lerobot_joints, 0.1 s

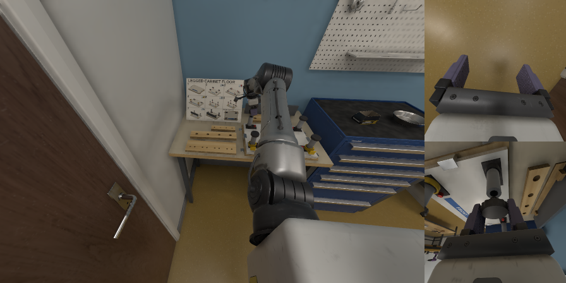R joints 16 112 -96 51 -28 62 -79, -26 -891 999, -25 0 -97, 0 -100 0, 45. L joints 24 -11 138 49 6 8 140, 75 360 392, -31 44 -84, 93 31 -19, 94. Torso joints 336. Base. Head -85 44. Camera 167 -82 1490, 6 -72 -69, -100 -9 0
{"right_j1.pos": 15.6, "right_j2.pos": 112.0, "right_j3.pos": -96.3, "right_j4.pos": 51.5, "right_j5.pos": -27.9, "right_j6.pos": 62.3, "right_j7.pos": -78.5, "right_grip.pos": 48, "left_j1.pos": 24.3, "left_j2.pos": -11.0, "left_j3.pos": 138.0, "left_j4.pos": 48.5, "left_j5.pos": 5.8, "left_j6.pos": 8.4, "left_j7.pos": 139.5, "left_grip.pos": 100, "t1.pos": 336.2, "forward.pos": 0.0, "left.pos": 0.0, "turn_left.pos": 0.0, "pan.pos": -84.9, "tilt.pos": 44.0}

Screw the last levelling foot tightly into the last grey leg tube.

{"right_j1.pos": 15.4, "right_j2.pos": 111.3, "right_j3.pos": -95.9, "right_j4.pos": 51.2, "right_j5.pos": -28.1, "right_j6.pos": 62.0, "right_j7.pos": -78.1, "right_grip.pos": 42, "left_j1.pos": 24.3, "left_j2.pos": -11.0, "left_j3.pos": 138.0, "left_j4.pos": 48.5, "left_j5.pos": 5.8, "left_j6.pos": 8.4, "left_j7.pos": 139.5, "left_grip.pos": 100, "t1.pos": 336.3, "forward.pos": -0.1, "left.pos": 0.0, "turn_left.pos": 0.0, "pan.pos": -84.8, "tilt.pos": 44.1}
